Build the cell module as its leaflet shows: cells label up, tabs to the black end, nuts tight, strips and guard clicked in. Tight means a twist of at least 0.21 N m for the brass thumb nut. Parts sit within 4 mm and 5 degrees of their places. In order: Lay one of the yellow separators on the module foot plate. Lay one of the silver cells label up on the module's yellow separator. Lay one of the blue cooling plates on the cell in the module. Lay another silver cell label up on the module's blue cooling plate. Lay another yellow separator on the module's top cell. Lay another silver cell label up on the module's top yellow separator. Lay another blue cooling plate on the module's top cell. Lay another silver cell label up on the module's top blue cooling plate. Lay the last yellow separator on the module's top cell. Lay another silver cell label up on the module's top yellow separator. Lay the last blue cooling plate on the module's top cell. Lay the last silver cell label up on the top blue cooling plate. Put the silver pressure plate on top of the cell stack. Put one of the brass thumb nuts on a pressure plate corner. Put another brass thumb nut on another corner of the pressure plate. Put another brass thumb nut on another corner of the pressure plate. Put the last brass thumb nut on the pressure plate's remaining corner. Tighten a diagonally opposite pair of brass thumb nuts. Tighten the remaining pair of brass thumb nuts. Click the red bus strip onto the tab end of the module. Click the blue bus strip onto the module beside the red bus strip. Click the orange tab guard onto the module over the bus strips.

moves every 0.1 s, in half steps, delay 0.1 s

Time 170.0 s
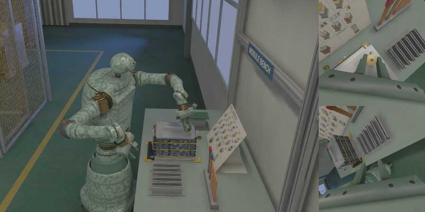C525 R475729590542581541475554420034e389700600 L550738667525591468422500437027e523689757

L515504483
L509506491
L504508498
L500510500
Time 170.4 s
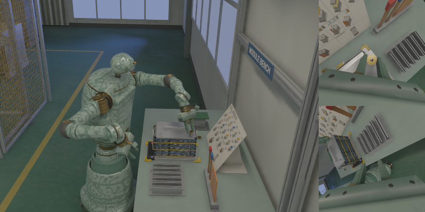C525 R475729590542581541475554420034e389700600 L552740665525591468422500437027e522690753

L498512502
L498512502
L500512500
L500512500
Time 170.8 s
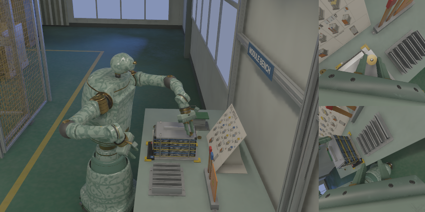C525 R475729590542581541475554420034e389700600 L552742665525591468422500437027e522692753

hold
hold
hold
L500502502500500500519
hold
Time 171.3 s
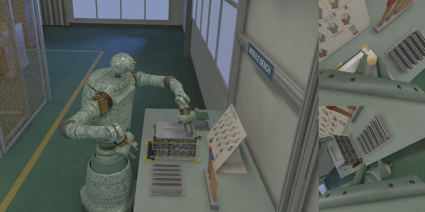C525 R474729590542581541475554420034e389700600 L552743665526591468422500437030e522692753

hold
hold
L498486500
L500464500
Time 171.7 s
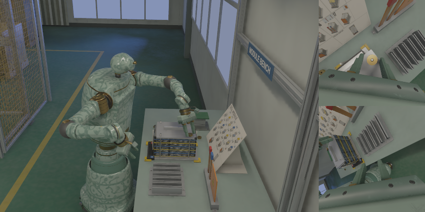C525 R475729590542581541475554420034e389700600 L552743665525591468422500437046e522692753

L500442500
L496428502
L496426502
L498434500
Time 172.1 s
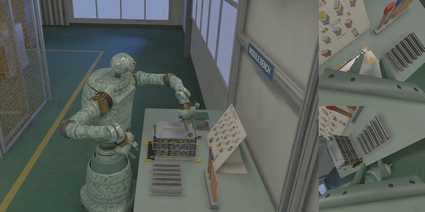C525 R475729590542581541475554420034e389700600 L552730665526591468422500437046e521684753

L498456500
L498480500
hold
hold
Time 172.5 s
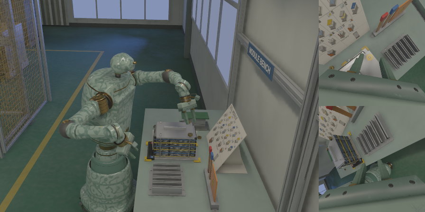C525 R475729590542581541475554420034e389700600 L552723665525591468422500437046e519681752

hold
B500498501
B501492505
B502484512
B503477518
